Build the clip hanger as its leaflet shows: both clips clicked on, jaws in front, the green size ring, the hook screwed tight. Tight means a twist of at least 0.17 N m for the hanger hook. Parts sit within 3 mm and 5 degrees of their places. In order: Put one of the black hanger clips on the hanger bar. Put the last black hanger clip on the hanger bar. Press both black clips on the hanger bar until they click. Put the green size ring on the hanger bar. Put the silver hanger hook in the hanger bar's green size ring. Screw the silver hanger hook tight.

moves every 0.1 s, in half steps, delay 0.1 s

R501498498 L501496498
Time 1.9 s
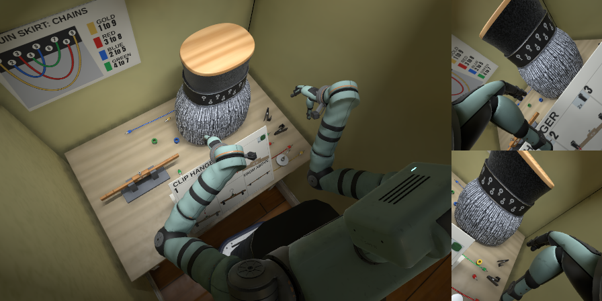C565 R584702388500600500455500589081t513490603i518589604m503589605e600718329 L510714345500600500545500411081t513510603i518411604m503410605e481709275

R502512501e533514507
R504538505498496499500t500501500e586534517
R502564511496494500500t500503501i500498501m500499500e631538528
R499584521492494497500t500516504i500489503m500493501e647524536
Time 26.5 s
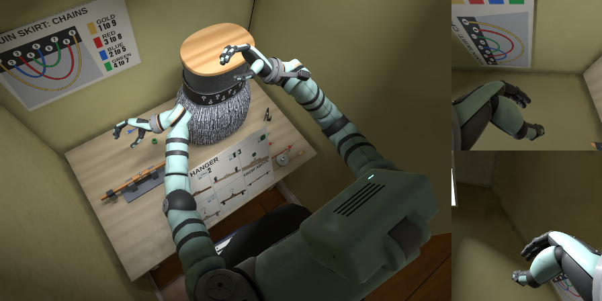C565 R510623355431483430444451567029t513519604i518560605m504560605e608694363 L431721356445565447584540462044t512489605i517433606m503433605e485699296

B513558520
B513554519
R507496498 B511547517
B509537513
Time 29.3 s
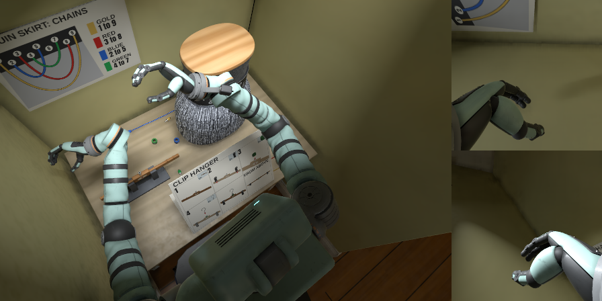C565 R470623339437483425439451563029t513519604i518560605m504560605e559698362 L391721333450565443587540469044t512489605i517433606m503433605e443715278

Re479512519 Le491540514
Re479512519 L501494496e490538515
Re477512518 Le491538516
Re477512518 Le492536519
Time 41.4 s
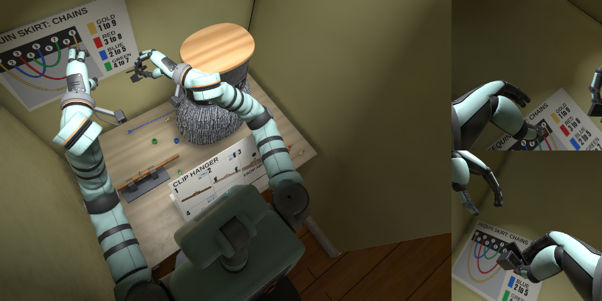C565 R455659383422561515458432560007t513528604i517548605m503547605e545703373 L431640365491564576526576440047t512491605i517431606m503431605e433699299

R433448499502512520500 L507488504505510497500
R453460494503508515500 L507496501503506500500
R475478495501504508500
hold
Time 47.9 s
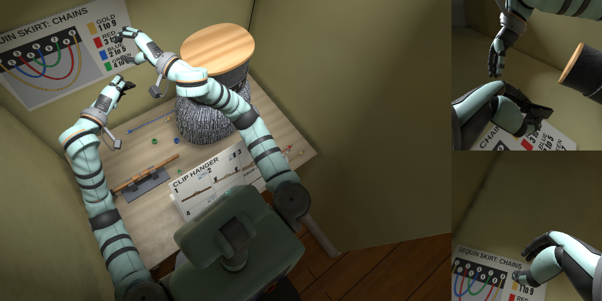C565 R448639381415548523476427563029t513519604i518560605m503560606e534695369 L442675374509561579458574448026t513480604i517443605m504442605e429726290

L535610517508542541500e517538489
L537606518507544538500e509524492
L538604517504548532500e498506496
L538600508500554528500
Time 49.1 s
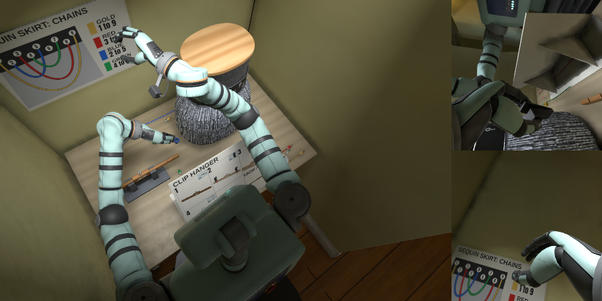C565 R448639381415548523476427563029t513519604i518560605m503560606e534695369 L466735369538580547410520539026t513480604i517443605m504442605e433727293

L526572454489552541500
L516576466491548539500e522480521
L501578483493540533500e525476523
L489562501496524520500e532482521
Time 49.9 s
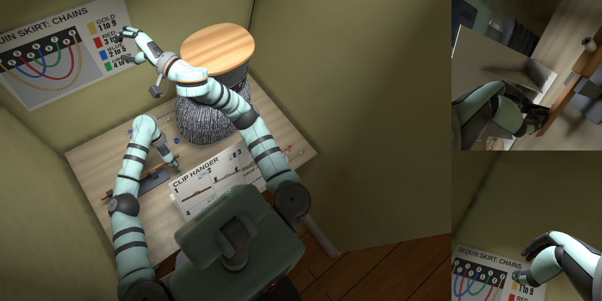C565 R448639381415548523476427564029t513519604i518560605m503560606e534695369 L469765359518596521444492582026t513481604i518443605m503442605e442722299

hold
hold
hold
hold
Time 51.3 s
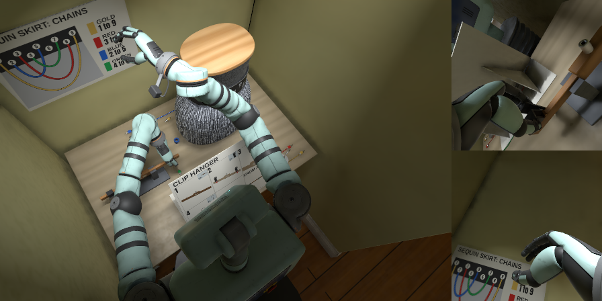C565 R448639381415548523476427564029t513519604i518560605m503560606e534695369 L468766360515597519441493581026t512481605i518444605m503442605e444720300

L500514497
L501514496
L501510496
L501508496
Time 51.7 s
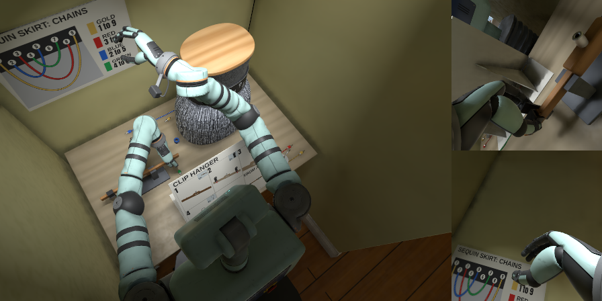C565 R448639381415548523476427564029t513519604i518560605m503560606e534695369 L468769360515597519441493581026t513481605i518444605m503442605e446721301

L501504496
L500500494
L500498494
hold
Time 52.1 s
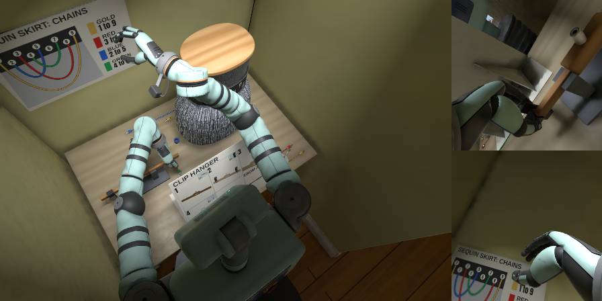C565 R448639381415548523476427563029t513519604i518560605m503560606e534695369 L468771360515597519441493581026t513481605i518444605m503442605e446722301

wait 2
Lt501489497i500507498m500503499
Lt499500500i500501500m500501500
Lt500501500i500499500m500499500
Lt500501500i500498500m500498500
Lt500501500i500498500m500497500
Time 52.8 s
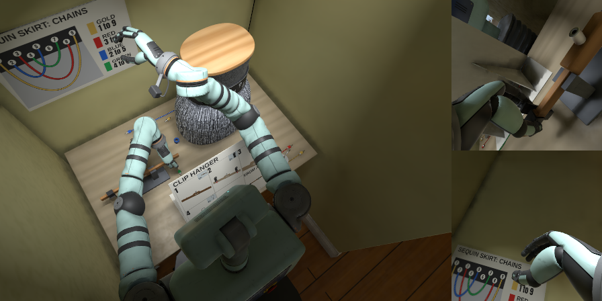C565 R448639381415548523476427564029t513519604i518560605m503560606e534695369 L468771360515597519441493581029t512483605i518443605m503442605e446722301

Lt500502500i500497500m500497500
Lt501507500i500492500m500492500
Lt501505500m500494500
Lt500503500
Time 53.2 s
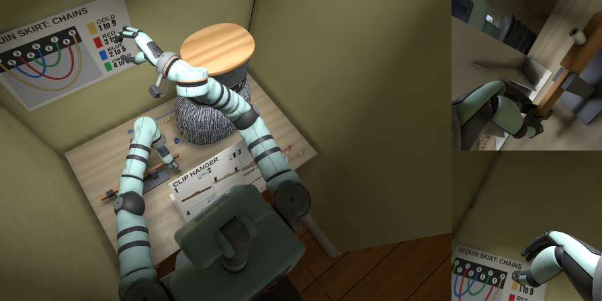C565 R448639381415548523476427564029t513519604i518560605m503560606e534695369 L468771360515597519441493581039t513487605i518436606m503435605e446722301

hold
hold
hold
L501490496
L500478494
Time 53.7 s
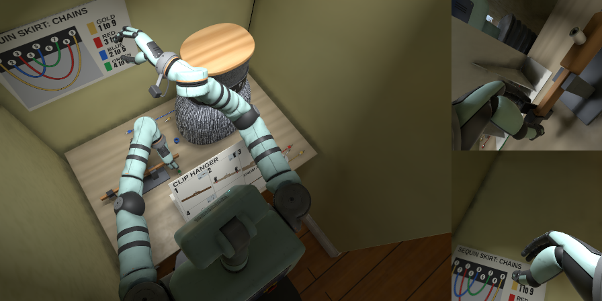C565 R448639381415548523476427564029t513519604i518560605m503560606e534695369 L468771360515597519441493581043t513489605i518433605m503433605e446722301

L500468494
L500458494
R496508492508496496500 L500450497504494498500
R490528487525486492500 L505442504514482493500
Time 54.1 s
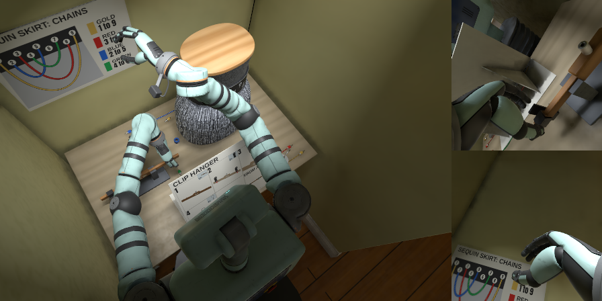C565 R448640381415548523475426563029t513519604i518560605m503560606e534695369 L467764360515597520441493580043t513489605i518433605m503433605e444720300

R486540483536480488500 L511448509523468488500
R484542481539478488500 L514464514530456483500
R483544480540476487500 L514476517537448481500
R484544481543474486500 L514482520541446480500
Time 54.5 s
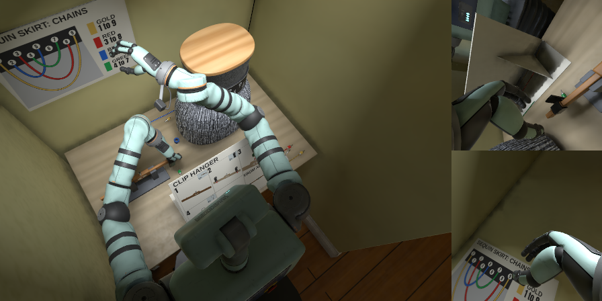C565 R445648378416549524463416541028t513519604i518560605m503560606e539700371 L470755363515591538424486564043t513489605i518433605m503433605e435725294

R484544481544472485500 L516484521541446480500
R484548481547472485500 L516486521541446480500
R484548481546472486500 L517486520538448480500
R483548480541474485500 L519486521535454483500e523556464
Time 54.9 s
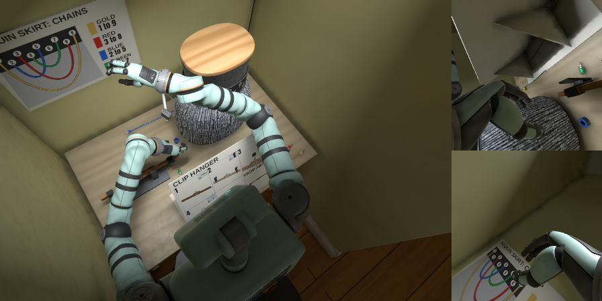C565 R440660374417550525448415498028t512519604i518560605m503560606e547701373 L473751370503571570402487518043t512489605i518433605m503433605e434742283

R486540483533480489500 L516486519530462486500e515536473
R489528488525486492500 L511488512522472490500e508522481
R495514490515490494500 L508492506514482493500e502510488
R500504494
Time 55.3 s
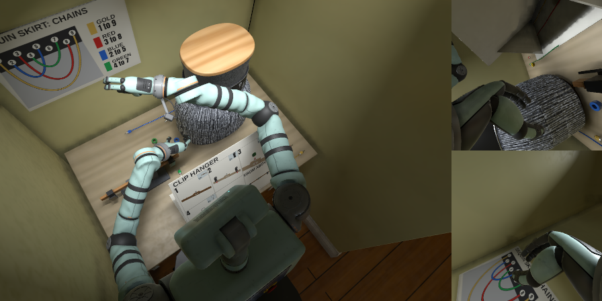C565 R437668371417550525444422471028t512519604i518560605m503560606e551698374 L475748374489557581401496490043t512489605i518433605m503433605e437751276

hold
hold
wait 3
R500498494 L501498498
hold
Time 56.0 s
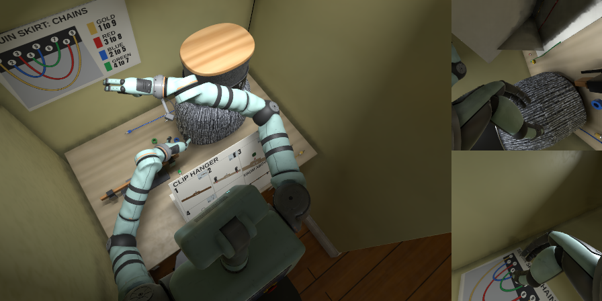C565 R437669371417551525444423470028t512519604i518560605m503560606e551697374 L475748374488556582401496488043t512489605i518433605m503433605e437751275

L501498498
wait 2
B500500501
B497496511
B493488528
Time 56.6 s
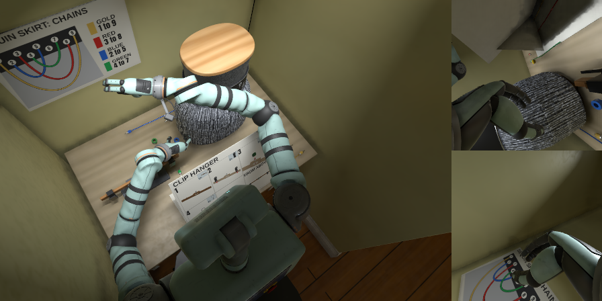C565 R437669371417551524444423470028t512519604i518560605m503560606e551697374 L475748374488556582401496488043t512489605i518433605m503433605e437751275

B489481544
B487477553
B487477553
B489481544
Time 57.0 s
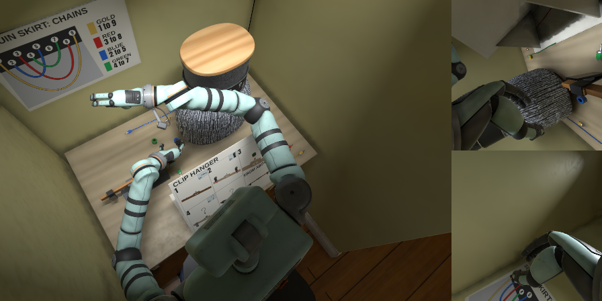C565 R431668357415551513449423462028t512519604i518560605m503560606e544697376 L468748366477556580403496475043t512489605i518433605m503433605e443751265

B493488527
hold
hold
hold
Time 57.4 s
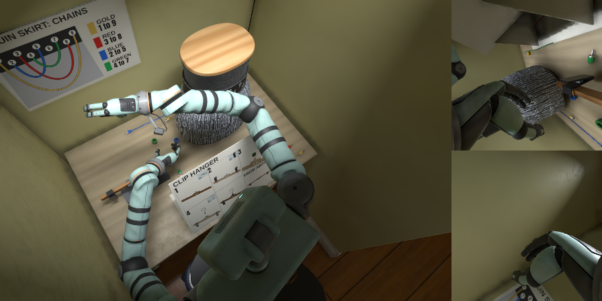C565 R428669351414551507451423459028t512519604i518560605m503560606e538697378 L465748362472556578405496468043t512489605i518433605m503433605e448751257

hold
hold
hold
hold
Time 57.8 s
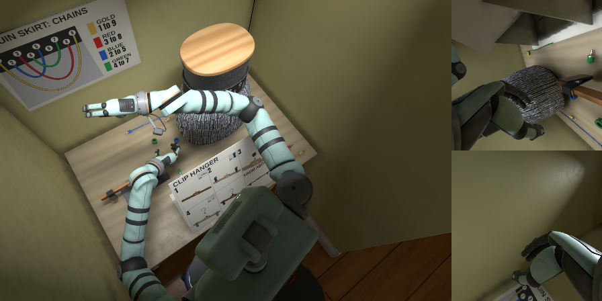C565 R428669351414551507451423459028t512519604i518560605m503560606e539697378 L465748362472556578405496468043t512489605i518433605m503433605e448751257

L499498498
hold
hold
R513516500501500492500 L482498519500492497500
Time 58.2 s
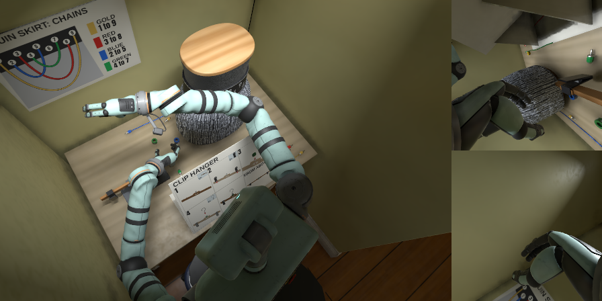C565 R428669351414551507451423459028t512519604i518560605m503560606e539697378 L465748362472556578405496468043t512489605i518433605m503433605e448751257

R524540504504500482500 L458500537501480492500e488476520
R533566507505498474500 L438504541505468486500e491482515
R541584511506498465500t500503500i500497500m500497500 L419510533507456482500t500496500i500503500m501503500e501496507
R547594512507498459500i500498500m500498500 L416510507507448479500t500494500i500505500m501505500e508514491
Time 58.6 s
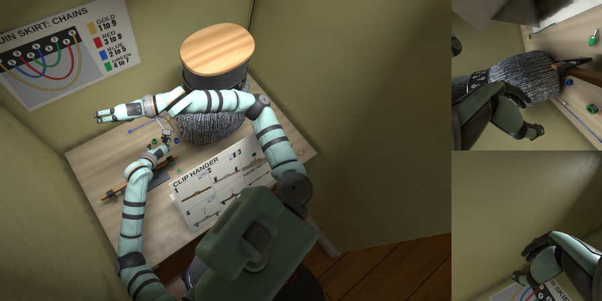C565 R434681353423563508440432457028t512519604i518560605m503560606e544696380 L454749370462557573413504451043t513489605i518433605m503433605e447749260

R547598512508498455500t501509498i500495499m500497499 L419506477507444479500t500494500i500505500m500507500e510526477
R547596512509498453500t500504500i500496500m500495500 L423496446504444476500t500495500i500505500
R546596510508498451500t500502500i500498500m500498500 L427490422500446474500t500493500i500508500m500506500
R546598510508498451500t500506499i500496499m500497499 L436488411496448472500t500495500i500506500
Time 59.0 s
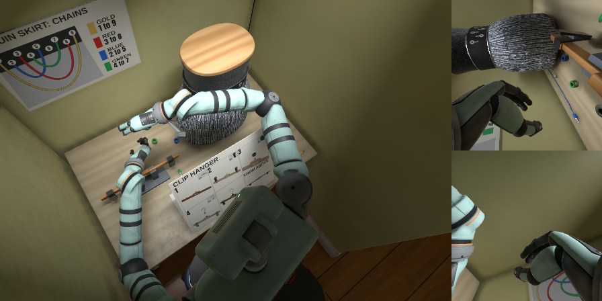C565 R445704356448584512422458453017t513525604i518555605m503555605e553695382 L435751363447564556441519422030t513482605i518440606m503440605e448753255

R545600513508498451500t500502500i500497500m500496500 L445490409492452471500t500495500i500506500m500505500
R545600513508500451500t500502500i500497500m500495500 L455496416492462471500t500495500i500506500m500505500
R545600513507500454500t500501501i500498501 L462504425492468473500t500495500i500506500m500505500e514518479
R543600513508498458500t500502501i500496501m500495500 L465512436493474478500t500495500i500506500m500505500e514514482
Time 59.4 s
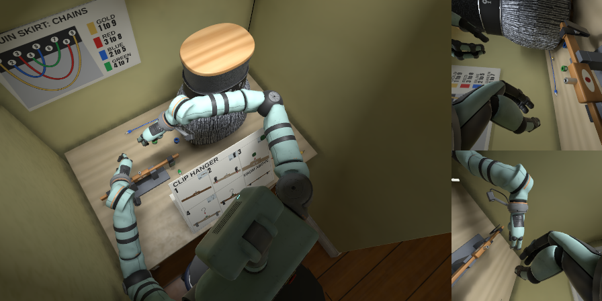C565 R456727360481597517413491451011t513528604i518552605m503551605e554695382 L424750344448578535473524407016t513476605i518448606m503446605e452760248

R543600513508498461500t500503500i500496500 L470518445494480479500t500494500i500505500m500505500
R537596509505500468500i500498499m500499500 L472524448495486484500t500494500m500505500
R529588508504500476500t500509498i500494498m500497499 L472528451496490488500t500494498i499505498m500502499
R519572505503500485500t500501500i500499500m500499500 L476526456498494491500t500498500i500501500m500502500
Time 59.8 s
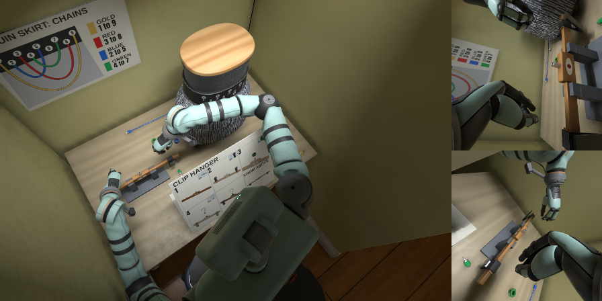C565 R466750363507598521415516450004t513531604i518548605m503547605e553699382 L418756331456586526489523403004t513469605i518453606m504452605e454763242

R510552500502500493500t501507498i500495499m500497499 L481520462i500499500
R499488496501500502500t500498501i500501501m500501501 L500496497500500500500
R496466495500500503500t500504499i500498499m500499499 L500496497
Rt501511496i499493497m500497498
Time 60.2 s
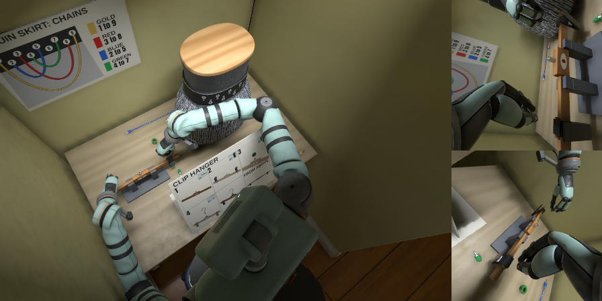C565 R467755363510597522416520450000t513534604i518546605m503546605e552702382 L416757329457587525491523403002t513468605i518453605m504453605e453764239

Rt502517492i499489495m500494497
Rt502515493
Rt500494502i501502501m500503502 L502496499
R499500496m500504502 L515490513492494496500
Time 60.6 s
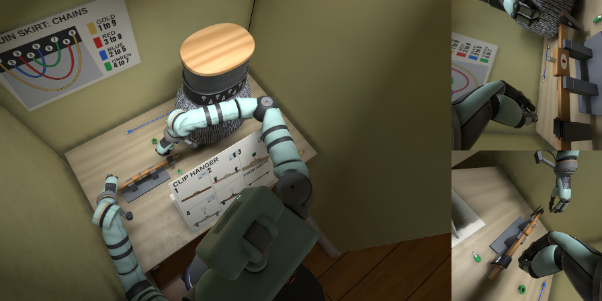C565 R467755363510597521416520450000t512539602i517545604m503543603e552702382 L416757329457587525491523403002t513468605i518453605m504454605e453764239

R498502494 L531480534482486493500e495476559
R500502497 L545464558472480494500e476446590
R502502499498502501500 L553454578461478495500e467414614
R503500500 L553448588456476496500e477388630
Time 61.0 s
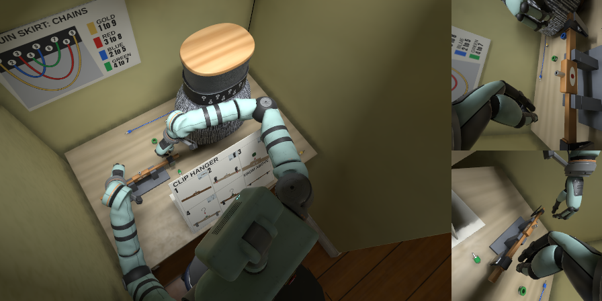C565 R467756363510597521416520450001t512533604i518546605m503546605e552702382 L422754336459591509501511401002t513468605i518453605m504454605e451758251

R502498503 L547446587456474499500e494368629
R502496503 L538454572459472499500e510366611
R502496503500502500500 L526464550463470498500e524372590
R502498503 L507482522468462497500e536396569
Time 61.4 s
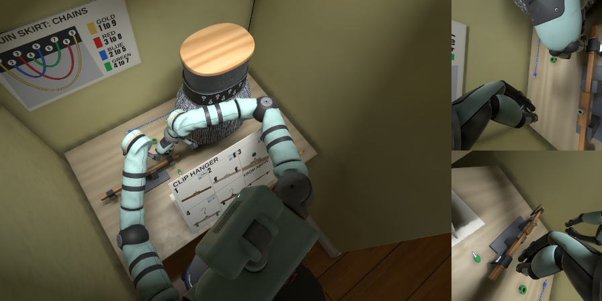C565 R467756364510597520415519451001t512532604i518546605m503546605e552703382 L433743355464587466524473407002t513468605i518453605m504454605e450731278

R501498502500502497500 L489498496471452495500e540416548
R500496500 L469520460477446490500
R500496500500498497500 L450534432483442485500
R499496496 L437542415488442479500
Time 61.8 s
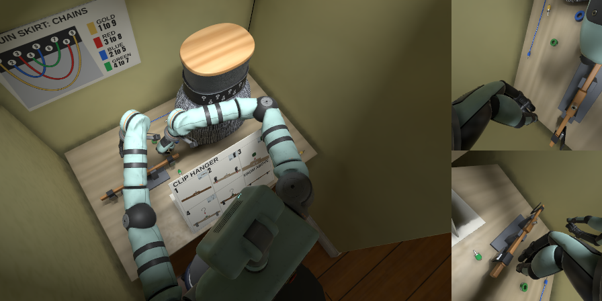C565 R467757365512597520415520452001t512532604i518546605m503546605e552702382 L429745351487578438553453429002t513468605i518453605m504454605e457713289

R499496493502498499500 L433542410490446475500
R502498493 L437540412492452471500
R504502492503498500500 L449536418494460472500
R501510492 L471532434497472480500
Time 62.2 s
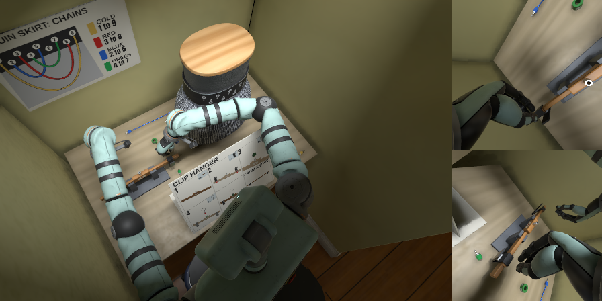C565 R467757364512597521416521451001t512532604i518546605m503546605e552702382 L416754333528571436564436457002t513468605i518453605m504454605e449716284

R499516493 L492528453497484487500
R501512494 L501514472
hold
L505496494500500500500
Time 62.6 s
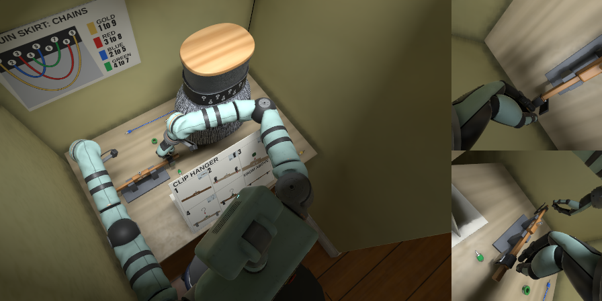C565 R467760363512597522416522450001t512532604i518546605m503546605e551704382 L413760325540567438563430465002t513468605i518453605m504454605e445722280

hold
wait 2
R502496499
R501496502
hold
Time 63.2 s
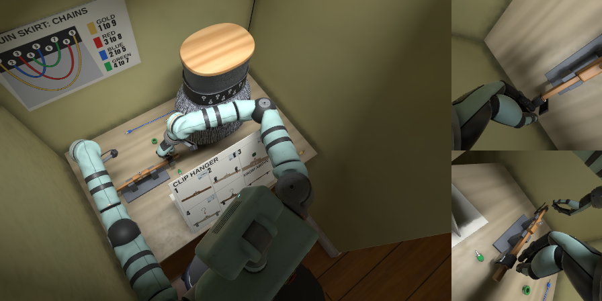C565 R467760363512597522416522450001t512532604i518546605m503546605e551704382 L413760325541567438563430465002t513468605i518453605m504454605e445722280

hold
R504512495 L507510492
R505526494 L508522491
R502526496501500502500 L507522492
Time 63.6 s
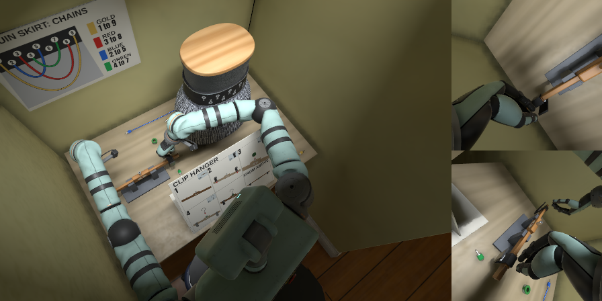C565 R467760364512597522416522450001t512532604i518546605m503546605e552705382 L413760325540567438563430465002t513468605i518453605m504454605e445723279

R500518497 L504518495
R500512497 L504512495
R500510497 L504508495
R502510499 L504508495
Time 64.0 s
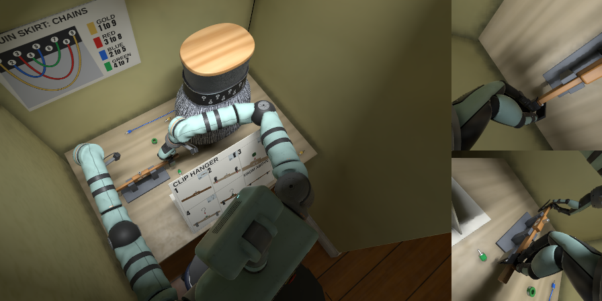C565 R468766363511597522416521451001t512532604i518546605m503546605e552708381 L414765325541567438563430465002t513468605i518453605m504454605e445724278

R502512499i500502501 L504508495
R504512499i500503501
Ri500505502 Li500495502m500498501
Ri500506502 Li500494502
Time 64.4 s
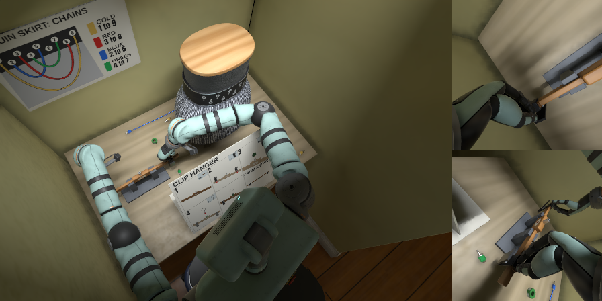C565 R467767363511597522416521450000t512532604i518543604m503546605e551709381 L413767325540568438563431465000t513468605i517457604m504455604e445724278

R504508502i500507503 Li501493502m500497501
R504498502i501508503 L505492494i501492503
R504486502i501509503 L505478494i501491503m500496501
R503468500 L505462496i501492503m500498501e493490498
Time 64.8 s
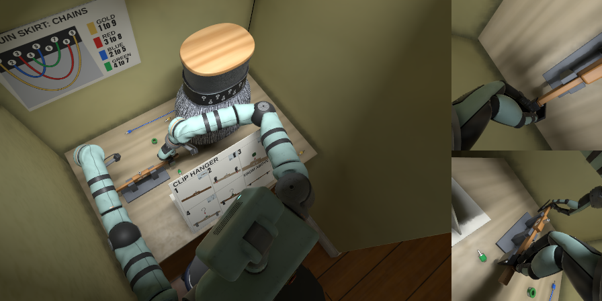C565 R467766363511597522416521451001t512532604i517544605m503546605e551708381 L414766325540568438563431465001t513468605i518456605m504454605e445724278

R502454496i500503501 L505452496i500498500m500501500e490482500
R502466496i500497499 L504466492i500503499e496486501
L504486492i499505499
Ri500497499 L505494494500502500500i500503499
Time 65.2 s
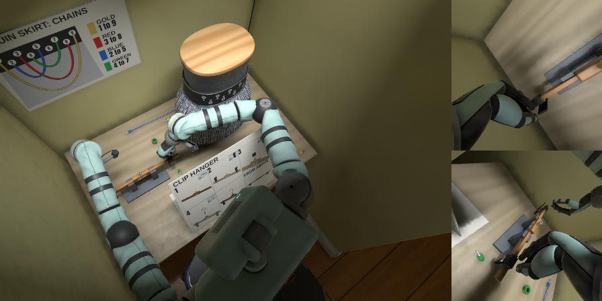C565 R468760363511597522416521451003t512532604i518549606m503546605e552704382 L414759325540568438563431465004t513468605i518451606m504453605e444723278

Li500502499
hold
Ri500499500
hold
R491492495500508497500
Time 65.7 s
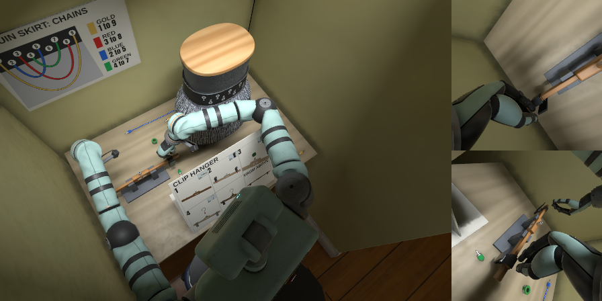C565 R468760363511597522416521451002t512532604i518547606m503546605e552704382 L414759325540568438563431465002t513468605i518454605m504453605e444723278

R471484492501520492500
R459480489504530482500 L502496493
R456480486507534467500
R463484488508540458500t500495500i500505500m500505500
